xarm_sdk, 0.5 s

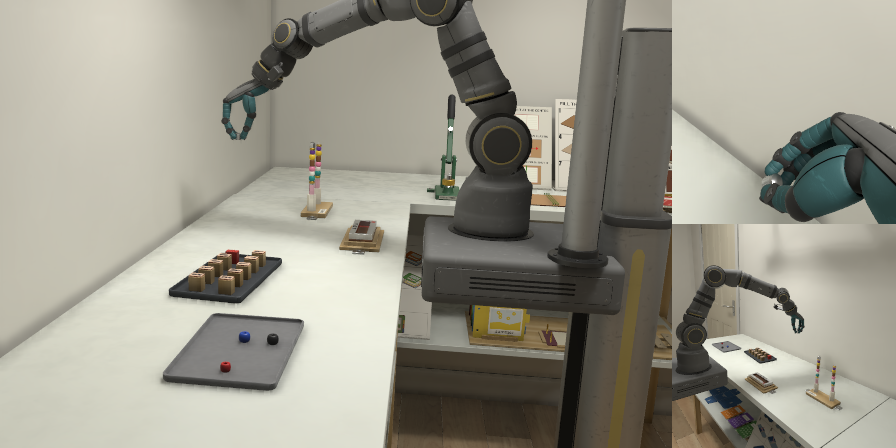R 555 -137 1016, 0 0 -100, 99 -12 0, 4, tips 13 31 104, 20 49 105, 5 47 105. Base. Camera 182 1262 1174, 12 -97 -23, -99 -13 3
arm.set_servo_cartesian([555.1, -137.2, 1015.9, 179.9, 0.1, 82.9])
arm.set_gripper_position(47)
arm.move_thumb(13.0, 31.3, 103.9)
arm.move_index(20.0, 49.2, 104.9)
arm.move_middle(5.0, 47.5, 104.8)
base.move(0.0, 0.0, 0.0)

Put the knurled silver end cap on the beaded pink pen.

arm.set_servo_cartesian([516.3, -278.9, 1016.3, 179.8, 0.4, 75.8])
arm.set_gripper_position(0)
arm.move_thumb(14.0, 43.2, 99.8)
arm.move_index(18.6, 42.5, 102.4)
arm.move_middle(4.8, 41.7, 102.0)
base.move(0.1, -0.1, 0.0)
